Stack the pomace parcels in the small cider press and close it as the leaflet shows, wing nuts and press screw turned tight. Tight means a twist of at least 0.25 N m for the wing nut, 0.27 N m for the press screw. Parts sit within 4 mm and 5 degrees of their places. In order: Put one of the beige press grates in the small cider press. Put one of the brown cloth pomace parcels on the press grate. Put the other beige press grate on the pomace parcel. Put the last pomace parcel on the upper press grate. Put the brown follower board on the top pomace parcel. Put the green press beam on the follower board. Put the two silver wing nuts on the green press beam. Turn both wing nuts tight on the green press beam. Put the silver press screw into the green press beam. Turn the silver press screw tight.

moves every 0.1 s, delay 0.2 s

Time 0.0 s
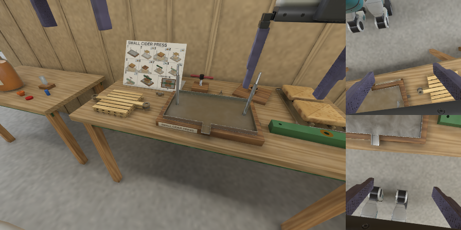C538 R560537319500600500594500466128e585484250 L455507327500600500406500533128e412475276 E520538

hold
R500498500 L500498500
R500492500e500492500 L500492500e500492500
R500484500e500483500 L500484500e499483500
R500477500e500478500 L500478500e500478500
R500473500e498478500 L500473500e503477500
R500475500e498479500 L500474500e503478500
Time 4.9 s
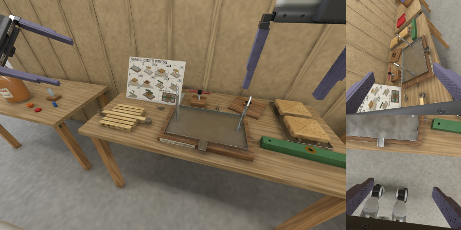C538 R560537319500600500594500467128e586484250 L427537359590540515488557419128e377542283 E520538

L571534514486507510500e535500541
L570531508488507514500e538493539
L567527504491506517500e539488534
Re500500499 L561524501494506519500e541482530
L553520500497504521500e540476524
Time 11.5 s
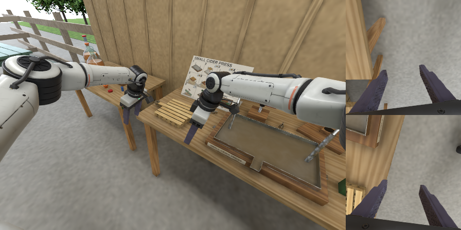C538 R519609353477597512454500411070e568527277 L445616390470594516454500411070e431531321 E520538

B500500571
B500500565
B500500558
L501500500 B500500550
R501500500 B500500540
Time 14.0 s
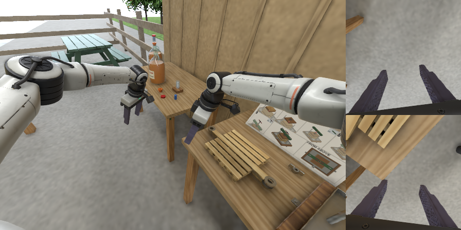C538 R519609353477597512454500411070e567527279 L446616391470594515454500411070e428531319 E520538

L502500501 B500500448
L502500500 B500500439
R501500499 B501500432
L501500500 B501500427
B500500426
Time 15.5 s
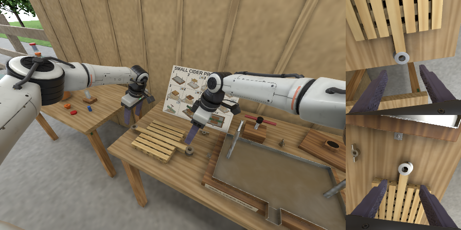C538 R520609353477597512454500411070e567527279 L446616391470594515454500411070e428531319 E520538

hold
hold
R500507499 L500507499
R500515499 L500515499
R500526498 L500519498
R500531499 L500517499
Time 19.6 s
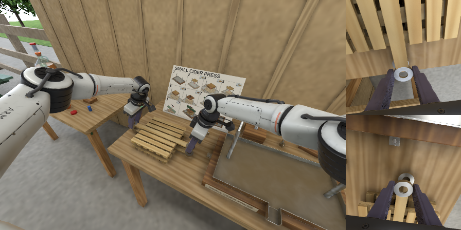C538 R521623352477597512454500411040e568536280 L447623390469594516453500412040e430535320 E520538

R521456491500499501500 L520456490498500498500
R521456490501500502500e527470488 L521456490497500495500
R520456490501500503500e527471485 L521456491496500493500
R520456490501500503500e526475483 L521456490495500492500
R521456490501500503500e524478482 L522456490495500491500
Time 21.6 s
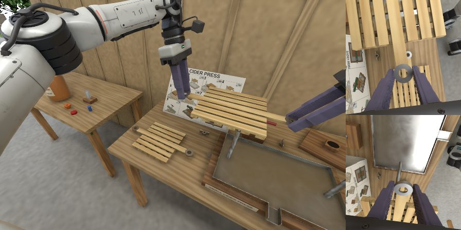C538 R589565322457588522454500411040e624513233 L516565360524596487453500412040e447513317 E520538

R545504480501501502500 L545505479496500491500
R545506480501501503500e509511480 L545507480495500491500
R545509480501501503500e507509482 L545509480495500491500
R544511480502502502500e507510484 L544511480495500491500
R543511480502502502500e506510488 L543512481495500490500
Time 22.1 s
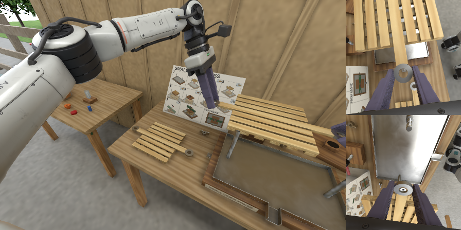C538 R613568311452585524454499411040e630519222 L541568349539589479453500412040e456519317 E520538

R540511482502501502500 L540512482495500491500
R531510486501501501500 L531510486497500494500
R521506491 L520507491499500497500
R510502496 L509503496
L502501500
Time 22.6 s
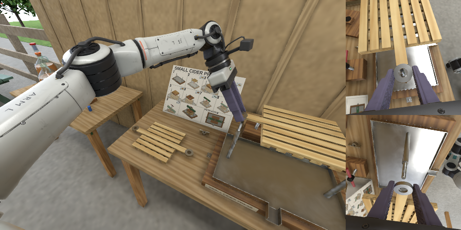C538 R630573303449582527454500411040e631524218 L559573341550583473453500412040e462524317 E520538

R500500500500501500500
hold
L500500500
R501502501 L500503501
R501507501 L501508502
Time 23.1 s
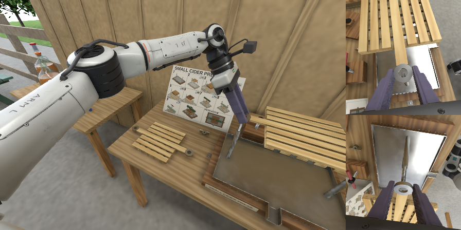C538 R632574303450582527453500412040e632524218 L560573340550582473453500412040e464525317 E520538

R501514501 L501515502
R501520500 L501520501
R500523500 L500522500
R500524500 L499524500
R500525500 L500525500
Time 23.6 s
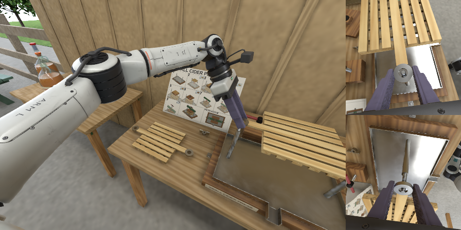C538 R632582303450582527453500412040e632528218 L561582341550582473453500412040e464530318 E520538

R500526500e501505502 L500526500
R500529500 L500529500
R500533500 L500533500
R500538500 L500538500e502517500
R500540500 L500541500e503518499
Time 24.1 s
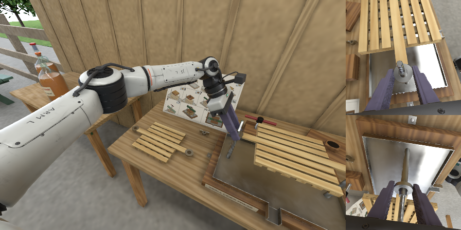C538 R632598303450582527453500412040e633532218 L561598341550582473453500412040e464538318 E520538

R500542500 L500542500
R500541500 L500541500
R500536500 L500537500
R500528500 L500529500
R500520500 L500521500
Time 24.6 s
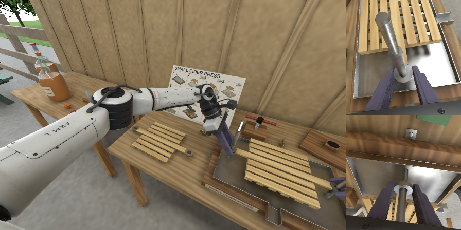C538 R632620303450582527453500412040e632541222 L561620341550582473453500412040e466549317 E520538

R500515500500499500520 L500515500500500500520
R500507500 L500507501
L500502500
R500501499500500500500
hold
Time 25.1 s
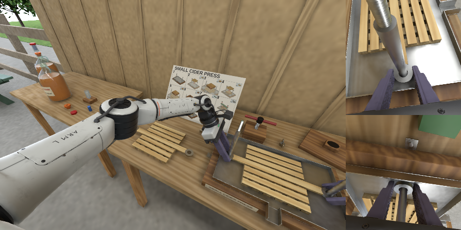C538 R632627303449582527454500411060e631545224 L561627341550582473453500412058e469554315 E520538

hold
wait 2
E492499
E470497
E438494
E405491
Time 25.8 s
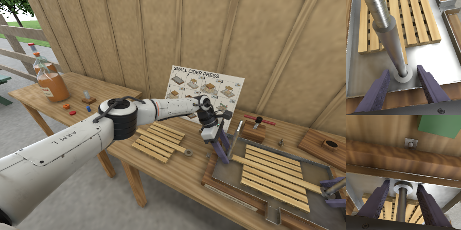C538 R630627308448582525457500410059e631545229 L557627343551582475456500410060e465554314 E518538

E379489
E365488
E367488
E383489
E412492
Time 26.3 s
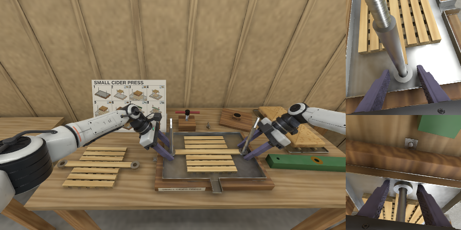C535 R570628362443582495509500400059e612546295 L490628354557582505508500400060e426555282 E487535

E448495
hold
hold
hold
hold
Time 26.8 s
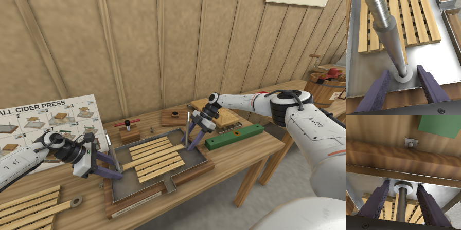C533 R515629377449582474546500411059e579547331 L443629340551582526545500411060e411556250 E465533

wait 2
E503501
E521503
E551507
E583512
E604515
E606515
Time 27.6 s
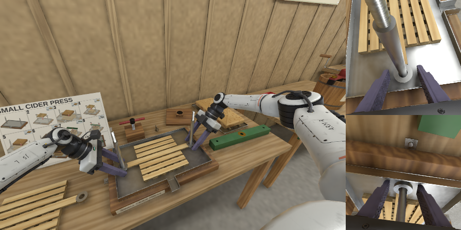C534 R527628376447582478539500408059e587546325 L452629344553582522538500407060e413555257 E470534

E589513
E557508
hold
hold
hold
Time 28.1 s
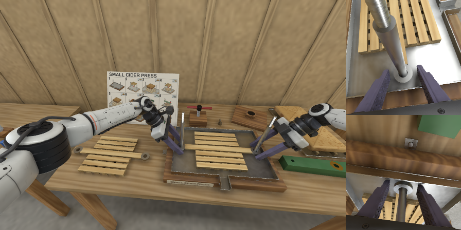C538 R596627345443582507489500401059e624545272 L516627354557582493488500401060e439554297 E499538

hold
hold
hold
R505494499 L495493501
R511485498e503491497 L489485502
R518474498e503486498 L481474503
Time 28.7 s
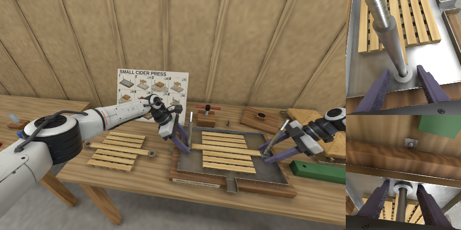C538 R600626343443582507487500401060e625544269 L518626354556582492486500401060e440553299 E500538

R523466497501499500460e504486496 L477466503500498500460
R521459497503496498460 L480459502499492499460
R515455498506492496460 L486456499498486499460
R508450500509487494460 L492450496497478499460
R504447500511483492465 L497447494497472498463
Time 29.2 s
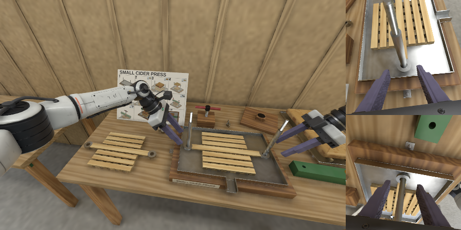C538 R610608342445583509493506400034e628537265 L508608355558582498497499400037e424542298 E500538

R501446500513482492500 L500446492496469497500e472452485
R500446501513482492500e501479492 L500447493495468497500e483448484
R496448506513481491500 L499449497495467497500e493447483
R489451512515479490500 L498453505496466497500
R479463521515478490500 L497466521496465497500
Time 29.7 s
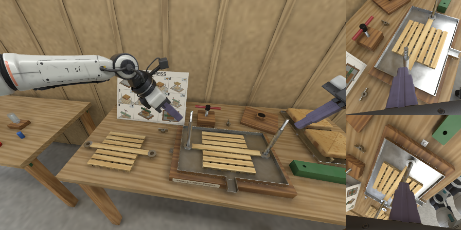C538 R610578343455588513528527408000e629525261 L507578353554580526552492415000e411515290 E500538

R470475530515478490500 L498479536495464497500
R463488537514480491500 L497491549495463497500
R460496538513482492500 L496498555496464497500
R460500538513483492500 L496500553497466497500
R460500539513483492500e476494524 L496501547497470498500
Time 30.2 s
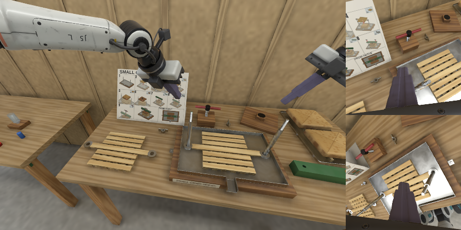C538 R593566359464591522565541436000e621519270 L505567373533580550593483466000e428501289 E500538

R459500538513483493500e474494524 L498501534498478498500
R459499538513483493500 L499502521499486499500
R459499538513484492500 L499501510500493500500
R460501539514483492500
R461507537515481491500
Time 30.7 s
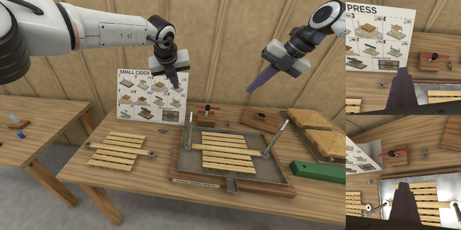C538 R571566379469589532587541471000e605518284 L504567388516582556598480501000e446507293 E500538

R464515535516480490500
R472526528517479490500
R482535519516479491500e501518504
R492532510513484493500
R497523504508490495500
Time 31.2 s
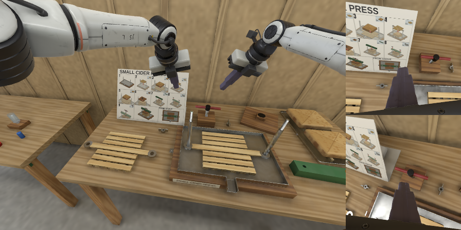C538 R554576395469584545595526517000e595525292 L504568389516581556598480502000e446506293 E500538

R500511501504495498500
hold
hold
hold
B500500498
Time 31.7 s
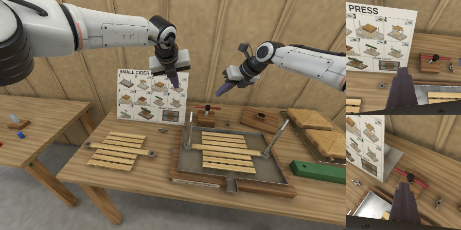C538 R553582396468581548594520528000e597528292 L504567389516581556598480501000e446506293 E500538

B500500492
B500500484
B500500475
R501500500 L501500500 B500500466
B500500457
R501501499 L502500500 B500500450
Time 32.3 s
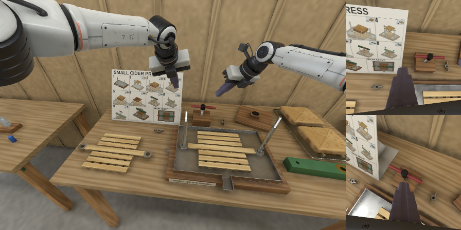C538 R553582396468581548594520528000e598528290 L504567389516581556598480501000e447506294 E500538

R501501499 B500500444
B499500438
R501500500 B499500432
L501500499 B500500427
B500500424
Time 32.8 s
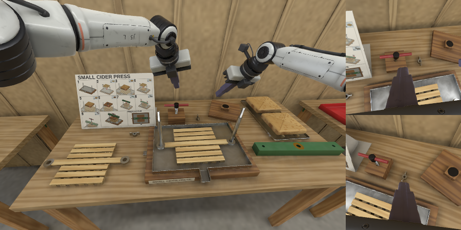C538 R553583396468581548594521528000e600528289 L504568389516582556598480501000e448507294 E500538

R500500500 B500500421
B500500419
B500500418
B499500418
B499500419
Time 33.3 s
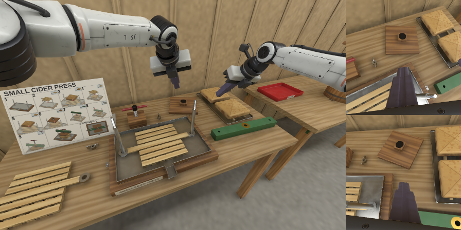C538 R554582396468581548594521528000e600528288 L505568388516582556598480502000e449507295 E500538

B500500421
B500500425
B500500429
B500500433
B500500438
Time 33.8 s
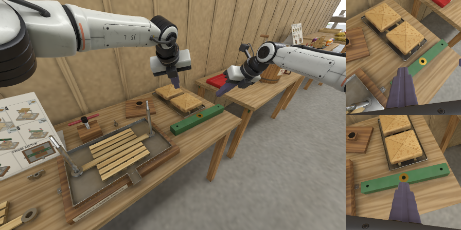C538 R554582396468581548594521528000e600528289 L504568388515582556598480502000e448507294 E500538

B500500445
L499500500 B500500452
R499500500 B499500460
B499500468
R499500500 L499499500 B500500476
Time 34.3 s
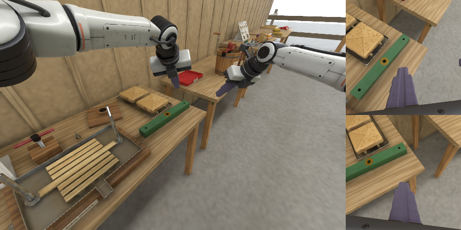C538 R553582396468581548594521528000e599528290 L504568388516582556598480502000e447507294 E500538

L498500501500500499500 B500500484
R498500501 L498500501
B505500495
B514500490
B524500480
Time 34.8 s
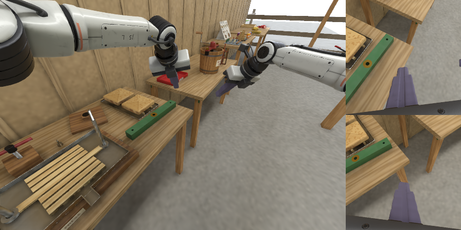C538 R553582396468581548594521528000e597528292 L504567389516581556598480502000e445506294 E500538

B534499472
R501501500 B543499464
L502501501 B551498458
R501501501 B557498453
R502501501 B562497449
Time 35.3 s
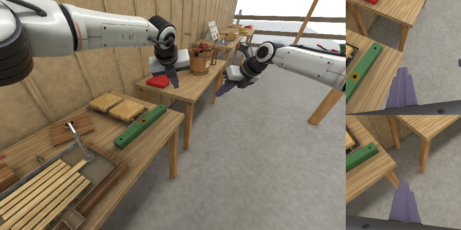C538 R553582396468581549594520528000e599528293 L504567389516581556598479502000e447507297 E500538

B566497446
B567496445
B567496445
B565496446
B562497448
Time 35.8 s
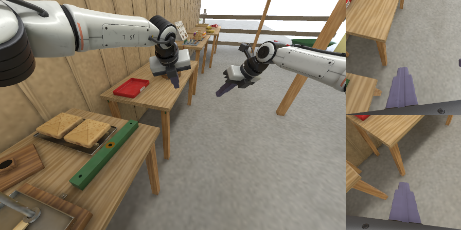C538 R554582396468581548594521528000e599528293 L504568389516581556598479502000e448507298 E500538

B558498452
B552498457
B544498464
R499500499 B535499471
R499499499 B525500478
